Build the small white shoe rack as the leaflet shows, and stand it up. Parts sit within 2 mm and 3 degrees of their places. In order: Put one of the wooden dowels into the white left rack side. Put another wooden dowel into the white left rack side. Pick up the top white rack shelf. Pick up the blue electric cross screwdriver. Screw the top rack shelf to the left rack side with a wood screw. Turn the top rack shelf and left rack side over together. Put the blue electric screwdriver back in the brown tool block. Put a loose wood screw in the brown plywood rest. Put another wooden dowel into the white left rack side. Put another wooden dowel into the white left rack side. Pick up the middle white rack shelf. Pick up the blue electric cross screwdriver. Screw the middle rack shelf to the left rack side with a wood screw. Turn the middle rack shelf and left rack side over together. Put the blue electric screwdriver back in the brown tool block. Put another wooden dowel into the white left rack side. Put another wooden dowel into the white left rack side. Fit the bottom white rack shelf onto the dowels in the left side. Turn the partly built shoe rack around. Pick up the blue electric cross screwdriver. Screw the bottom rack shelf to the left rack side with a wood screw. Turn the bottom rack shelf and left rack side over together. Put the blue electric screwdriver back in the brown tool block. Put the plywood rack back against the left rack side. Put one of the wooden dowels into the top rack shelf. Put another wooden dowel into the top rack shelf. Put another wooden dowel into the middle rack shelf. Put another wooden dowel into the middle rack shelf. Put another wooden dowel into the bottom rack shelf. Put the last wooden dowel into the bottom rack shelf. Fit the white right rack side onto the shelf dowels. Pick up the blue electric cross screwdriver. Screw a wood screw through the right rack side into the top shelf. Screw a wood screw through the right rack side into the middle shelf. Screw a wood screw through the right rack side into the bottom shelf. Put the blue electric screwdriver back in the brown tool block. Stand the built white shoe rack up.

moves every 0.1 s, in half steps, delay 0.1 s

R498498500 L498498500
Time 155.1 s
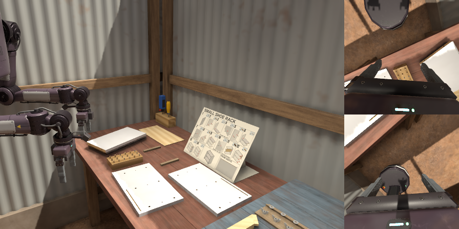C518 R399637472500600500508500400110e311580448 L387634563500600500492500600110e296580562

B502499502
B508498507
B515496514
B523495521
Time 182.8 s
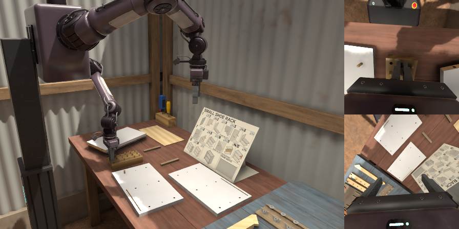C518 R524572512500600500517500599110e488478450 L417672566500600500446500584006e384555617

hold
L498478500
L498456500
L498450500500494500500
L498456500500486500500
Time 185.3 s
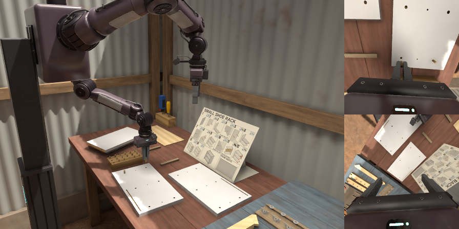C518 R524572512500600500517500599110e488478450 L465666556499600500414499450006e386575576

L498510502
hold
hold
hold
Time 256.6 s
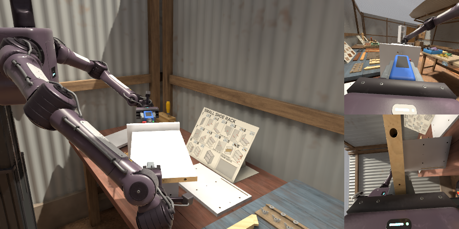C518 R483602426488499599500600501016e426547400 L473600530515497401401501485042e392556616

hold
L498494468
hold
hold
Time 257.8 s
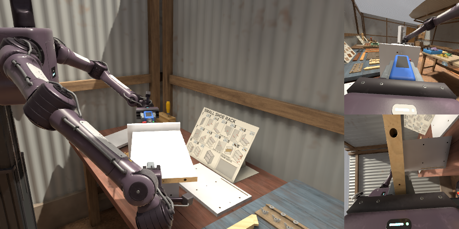C518 R483602426488499599500600501016e426547399 L473600530515497401401501485042e392556616

hold
hold
L500494468
hold
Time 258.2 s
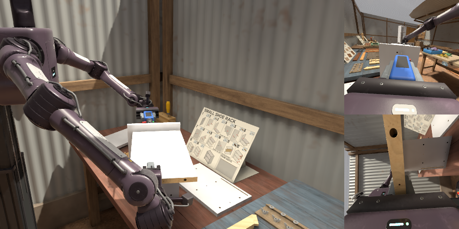C518 R483602426488499599500600501016e426547399 L473600529515497401401501485042e392556616

hold
hold
hold
hold
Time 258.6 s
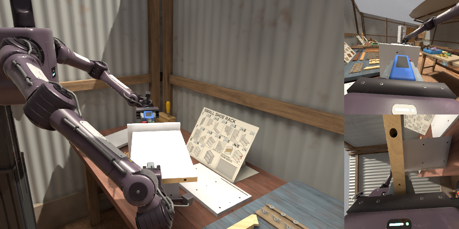C518 R483602426488499599500600501016e426547399 L473600529515497401401501485042e392556616

hold
hold
hold
hold
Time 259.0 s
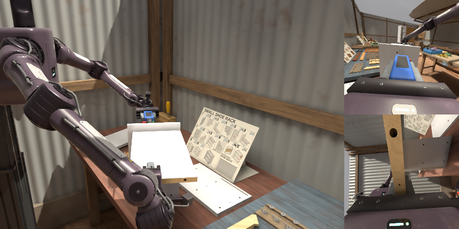C518 R483602426488499599500600501016e426547399 L473600529515497401401501485042e392556616

hold
hold
hold
hold
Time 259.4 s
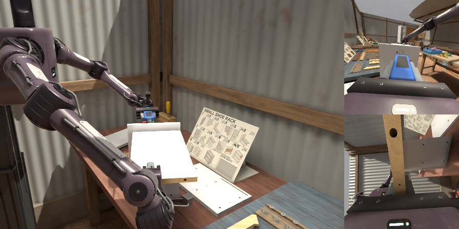C518 R483602426488499599500600501016e426547399 L473600529515497401401501485042e392556616

hold
hold
L498494470
hold
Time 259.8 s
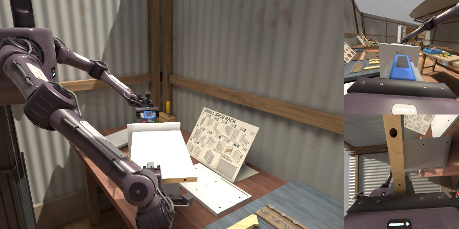C518 R483602426488499599500600501016e426547399 L473600529515497401401501485042e392556616

hold
hold
hold
hold
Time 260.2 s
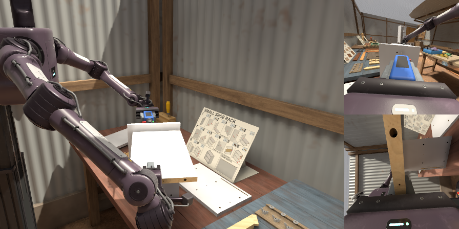C518 R483602426488499599500600501016e426547399 L473600530515497401401501485042e392556616

hold
hold
hold
hold
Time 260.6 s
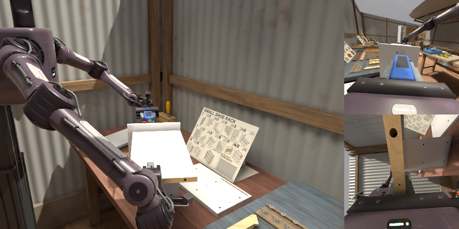C518 R483602426488499599500600501016e426547399 L473600530515497401401501485042e392556616

L500496468
hold
hold
L500494470
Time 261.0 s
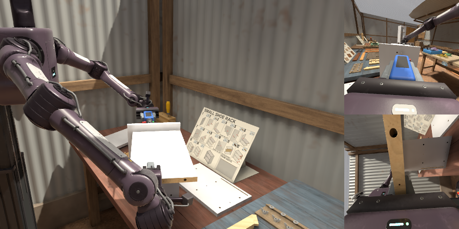C518 R483602426488499599500600501016e426547399 L473600529515497401401501485042e392556616

hold
hold
hold
hold
